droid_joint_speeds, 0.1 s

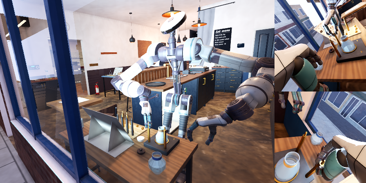R joints 63 32 -82 112 28 -61 50, 566 84 879, 3 4 -100, 81 59 5, 5, tips 21 44 152, 34 71 155, 9 68 154. L joints 31 74 -43 93 128 -44 -78, 568 432 892, 13 -23 -96, -47 84 -26, 68, tips 21 -14 153, 34 -102 155, 9 -102 154. Torso joints 554. Base. Camera 1310 658 1338, -73 -65 -22, -65 76 -6

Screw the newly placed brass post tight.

[0.00, 0.00, 0.00, 0.00, 0.00, 0.00, 0.00, 0.95, 0.000, 0.000, 0.000, 0.011, 0.012, 0.001, 0.000, 0.021, 0.001, 0.00, 0.00, 0.00, 0.00, 0.00, 0.00, 0.00, 0.43, 0.000, 0.000, 0.000, 0.000, 0.000, 0.000, 0.000, 0.000, 0.000, 0.000, 0.000, 0.000, 0.00]
